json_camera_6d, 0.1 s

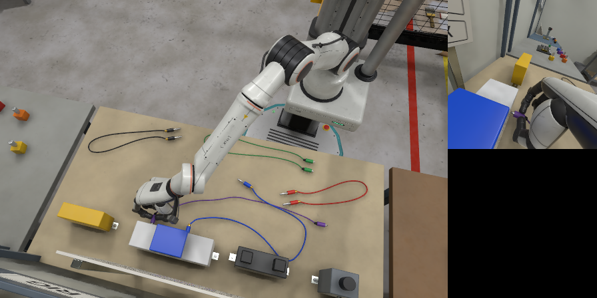R -243 239 1017, -8 68 73, -96 -25 13, 0, tips 26 51 154, 29 79 157, 9 64 89, -14 62 79, -32 60 72. Base. Camera 1875, -1 -43 -90
{"arm": {"position": [-0.243, 0.239, 1.017], "rotation": [-0.274, 0.691, -0.669, -0.958, -0.254, 0.130], "gripper": 0.000, "thumb": [0.026, 0.051, 0.154], "index": [0.029, 0.079, 0.157], "middle": [0.009, 0.064, 0.089], "ring": [-0.014, 0.062, 0.079], "little": [-0.032, 0.060, 0.072]}, "base": [0.000, 0.000, 0.000]}

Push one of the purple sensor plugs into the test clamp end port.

{"arm": {"position": [-0.244, 0.245, 1.012], "rotation": [-0.272, 0.688, -0.673, -0.958, -0.257, 0.124], "gripper": 0.000, "thumb": [0.029, 0.068, 0.145], "index": [0.029, 0.063, 0.147], "middle": [0.009, 0.064, 0.088], "ring": [-0.014, 0.062, 0.079], "little": [-0.032, 0.059, 0.071]}, "base": [0.000, 0.000, 0.000]}
